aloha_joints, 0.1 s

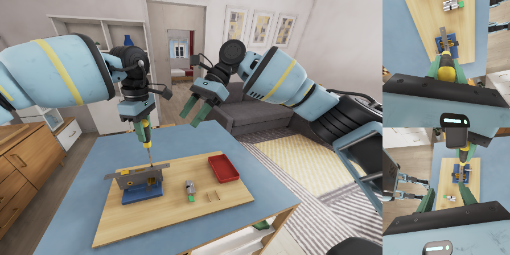R joints 127 38 -76 80 131 -88 128, 526 -124 336, -15 65 -74, 97 22 1, 58. L joints 141 3 -100 58 -65 96 115, 571 12 277, 1 0 -100, -87 48 0, 29. Torso joints 415. Base. Camera 196 -27 506, 82 -26 -51, -30 -95 0
[2.452, 0.054, -1.754, 1.010, -1.133, 1.671, 2.002, 0.26, 2.222, 0.670, -1.319, 1.402, 2.279, -1.533, 2.228, 0.53, 0.415, 0.000, 0.000, 0.000]

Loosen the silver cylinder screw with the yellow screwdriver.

[2.436, 0.059, -1.710, 1.008, -1.167, 1.695, 1.644, 0.00, 2.221, 0.670, -1.319, 1.402, 2.279, -1.533, 2.228, 0.53, 0.415, 0.000, 0.000, 0.000]
